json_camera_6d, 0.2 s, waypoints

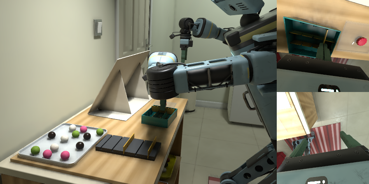R 275 -198 1508, -1 96 27, 27 -26 93, 110. L 110 69 1120, -2 96 27, 39 -24 89, 1. Base. Camera 423, 2 -96 -27
{"right": {"position": [0.275, -0.198, 1.508], "rotation": [-0.962, -0.088, 0.258, 0.273, -0.258, 0.927], "gripper": 0.110}, "left": {"position": [0.110, 0.069, 1.120], "rotation": [-0.920, -0.123, 0.372, 0.391, -0.242, 0.888], "gripper": 0.001}, "base": [0.000, 0.000, 0.000]}

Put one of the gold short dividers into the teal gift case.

{"right": {"position": [0.276, -0.198, 1.508], "rotation": [-0.962, -0.088, 0.258, 0.273, -0.258, 0.927], "gripper": 0.110}, "left": {"position": [0.110, 0.074, 1.121], "rotation": [-0.920, -0.124, 0.371, 0.391, -0.241, 0.888], "gripper": 0.000}, "base": [0.000, 0.000, 0.000]}
